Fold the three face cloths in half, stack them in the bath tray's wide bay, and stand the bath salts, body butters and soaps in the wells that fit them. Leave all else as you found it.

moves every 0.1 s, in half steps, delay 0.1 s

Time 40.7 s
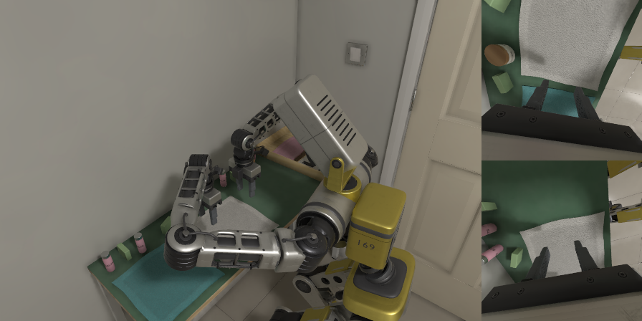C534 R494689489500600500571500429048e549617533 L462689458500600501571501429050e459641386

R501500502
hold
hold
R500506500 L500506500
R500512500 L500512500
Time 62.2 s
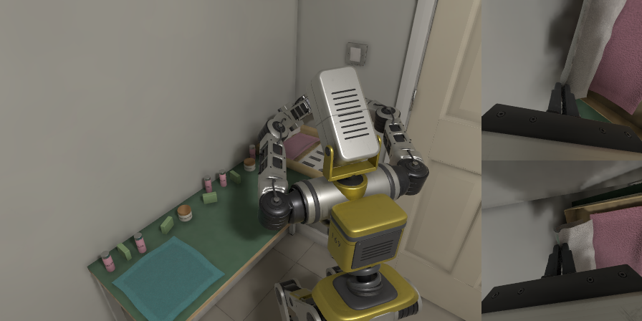C534 R560680625445566550548575455004e629648536 L529679592445566551549575456005e520639504

R488510513503500503500 L486510513503500503500
hold
L498502501
hold
hold
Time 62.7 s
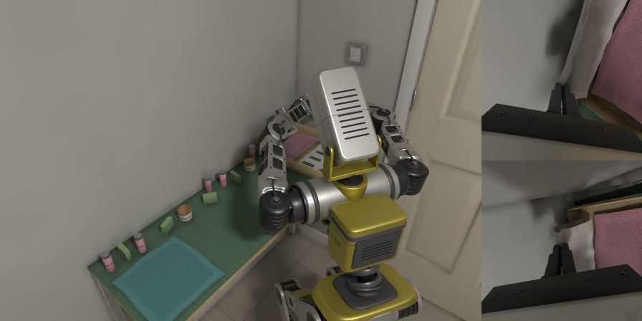C534 R558682627444565551547576456004e625651537 L527680594444564552548577457005e520641505

hold
hold
hold
hold
hold
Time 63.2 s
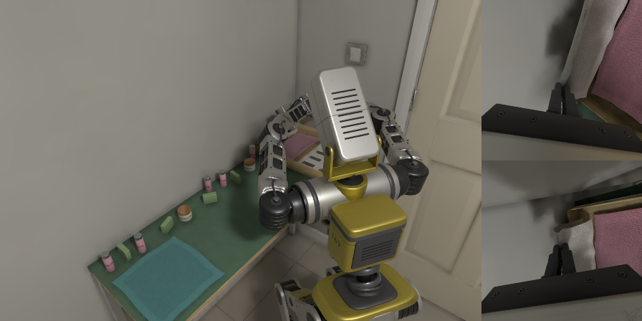C534 R558682627444565551547576456004e625651537 L527681594444564552548577457005e520641505

hold
hold
hold
hold
hold
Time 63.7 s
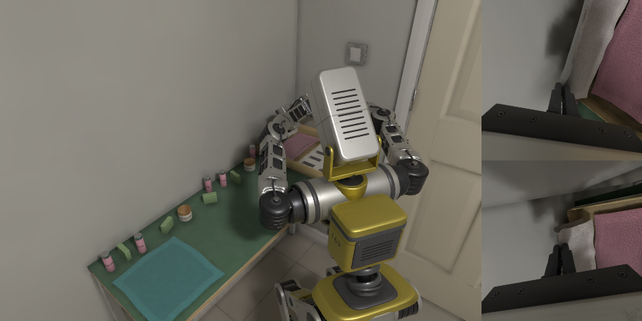C534 R558682627444565551547576456004e625651537 L527681594444564552548577457005e520641505

hold
hold
hold
hold
hold
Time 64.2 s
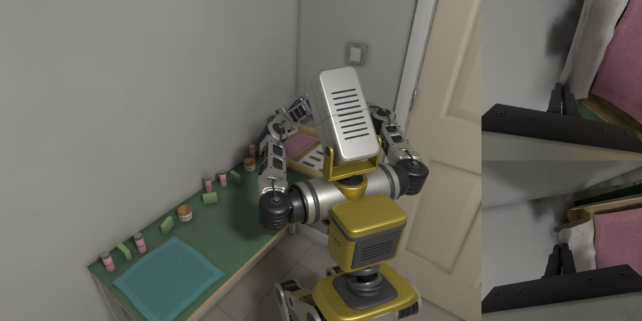C534 R558682627444565551547576456004e625651537 L527681594444564552548577457005e520641505

hold
hold
hold
hold
hold
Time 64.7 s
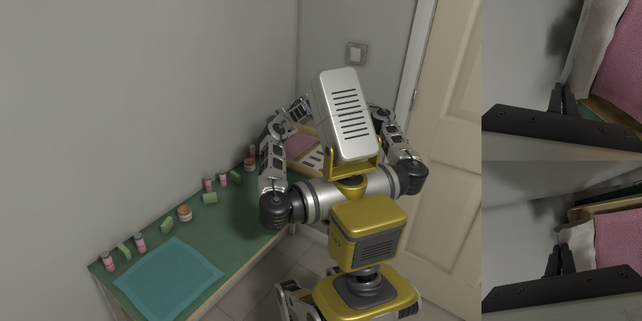C534 R558682627444565551547576456004e625651537 L527681594444564552548577457005e520641505

hold
hold
R502504501 L502504499
R506510500 L506510500
R509514498498500499500 L509514498498500499500
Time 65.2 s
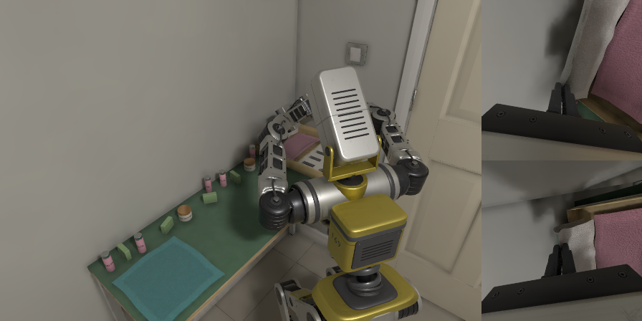C534 R558682627444565551547576456004e625651537 L528681594444564552548577457005e520641505

R509514498 L509512498
R509512496499500498500 L507512496499500498500
R510512494 L510512494499500498500
R512510493499500498500 L510512493499500498500
R513512489497500497500 L513512489497500497500
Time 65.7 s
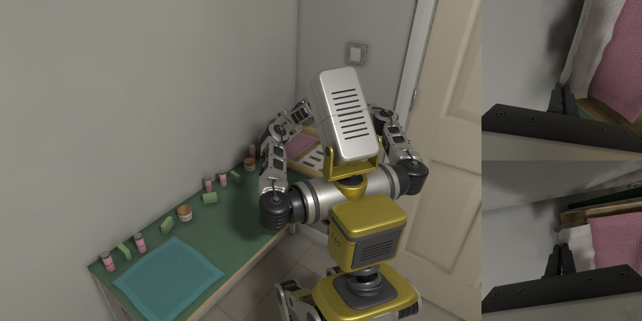C534 R561686626445566550548575455004e628652537 L530685593445566551549575456005e521643505

R516510486497500497500 L515510485
R517508484497500495500 L518510482497500497500
R520508481497500495500 L520508481497500497500
R522510479495500496500 L522508479495500495500
R525510478495500496500 L525510478495500495500e504490499
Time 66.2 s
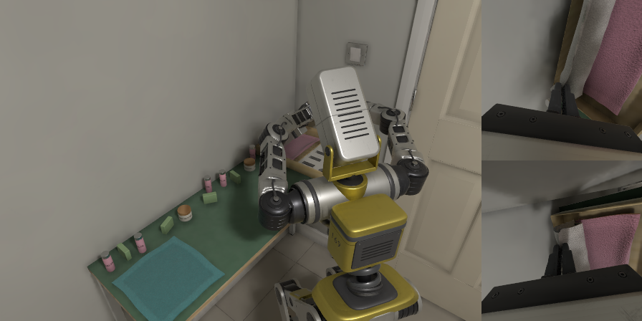C534 R565689622447570548551571452004e634651536 L535687589447569549551572454005e520643505

R525512478495500495500 L523512477495500496500
R522516479497500495500 L522516479495500496500
R522522481495500495500 L522522481495500495500
R519524483495500495500 L522524481495500495500
R518524482495500495500 L518524482495500495500
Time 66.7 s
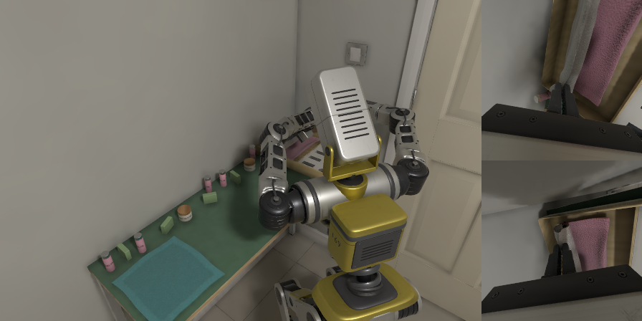C534 R572693616450574545554567449004e642650534 L541692583451574546554568450005e521642505

R517524484495500495500 L517526484495500495500
R516526486495500495500 L514526487495498495500
R512526489495500496500 L512524489495498495500
R509524490495500496500 L509524490495500496500
R508522492495500495500 L508522492495500496500
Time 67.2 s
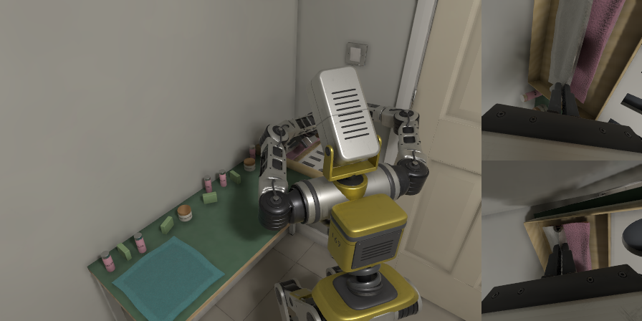C534 R576700613453578542557563447004e646651533 L545698580454578543558563448005e521644505

R508520494497500495500 L508520492497500497500
R506520493497500495500 L506520493497500495500
R506518493497500497500e500498500 L505518497
R505516495497500497500e498498501 L505516497497500497500
R503512497e498498501 L505514497
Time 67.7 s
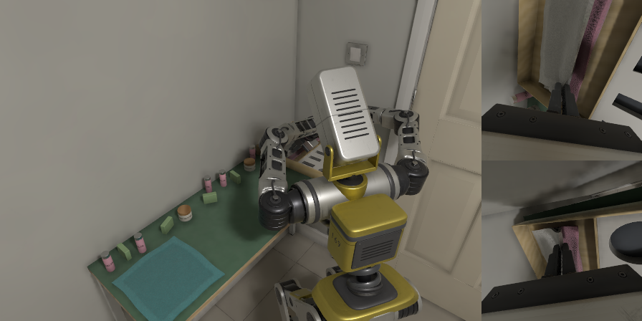C534 R578705611456581540559559445004e646652533 L547704578456580540560559446005e521647506

R502514499497500497500e496502501 L503514497497500497500
R502512499 L501512496
L501508498
hold
L500500500
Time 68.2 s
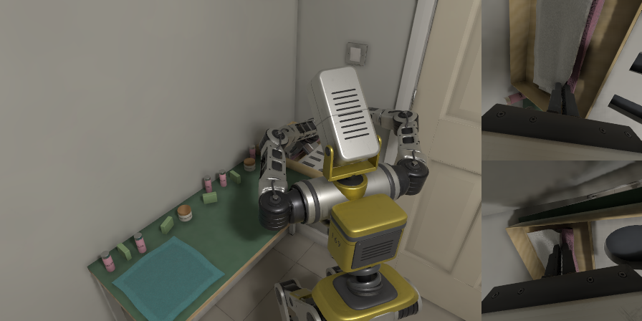C534 R578708610457582538560557444004e646652533 L548707578457582539561558445005e521649506

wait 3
R501502498500500500510 L501500498500500500510
R503502497500500500514 L503500497500500500514
R505500495 L505500495
R505498495501500498507 L507500496500500500508
R506498493 L508498494
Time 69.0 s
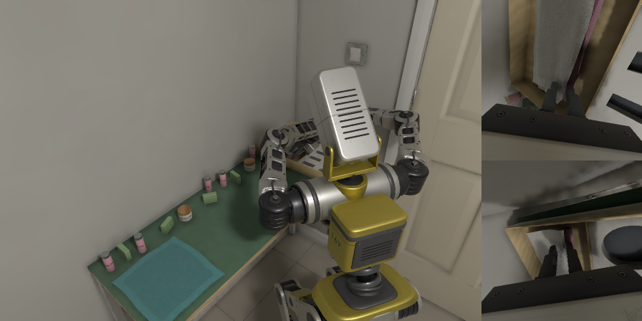C534 R579708610457582538560557444018e647652533 L548707577457581539560558445019e521649506

R508498492 L508496492
R511492491 L509492490
R511486491 L511488491
R512482489 L512484489
R514480487500500500503 L514480487498500499503e504482495
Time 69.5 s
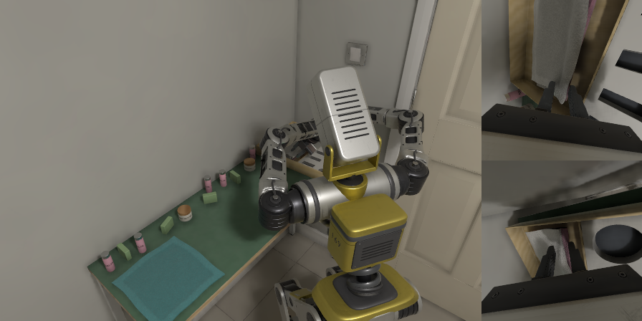C534 R581706607458582539560557444025e650651531 L551705575457581540560558446027e521647506

R516476486 L516474486e508476494
R517472484496500499503 L517472484499500498500
R518468480493500494500 L518470480495500495500
R517466478492498492503 L519466478492500492505
R517464476491500489500 L517464476491500489500
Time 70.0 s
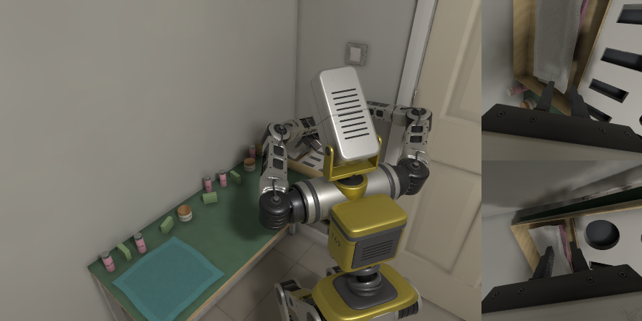C534 R585699603459584537561555443032e655647529 L555698571459583538562556444030e522642505

R515464475489500488500 L513464475489500488500
R511466474491500489500 L510466474491500489500
R508470477492500492504 L509470476492500492504
R508474479492500491500 L508472479492500491500
R505476483492500491500 L505476483491500493500
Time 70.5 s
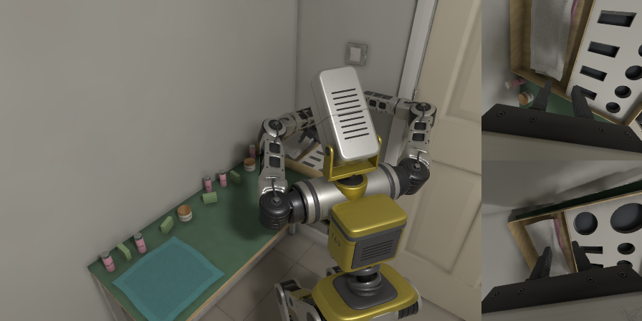C534 R589690597467590530566544439039e655641527 L559689564468590531566545440039e519637504

R502478484493500494500 L502480484493500494500
R502482486495500496500 L502482486495500495500
R500490492
hold
hold
